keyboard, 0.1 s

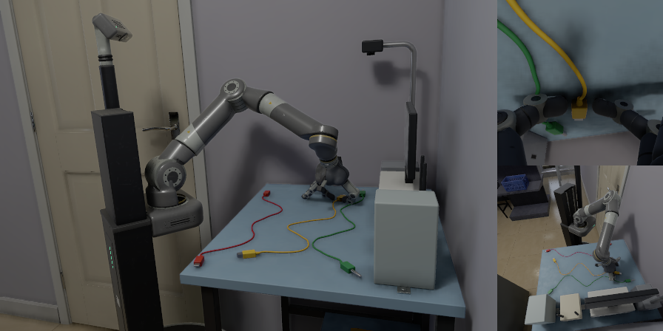R 294 498 1424, 25 89 38, -77 -6 64, 30, tips 0 -28 158, 30 123 158, 0 25 160, -30 122 160. Camera 505, -1 24 97, 100 6 0

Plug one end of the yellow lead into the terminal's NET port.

> x9 thumb 0 1 0 middle 0 -1 0
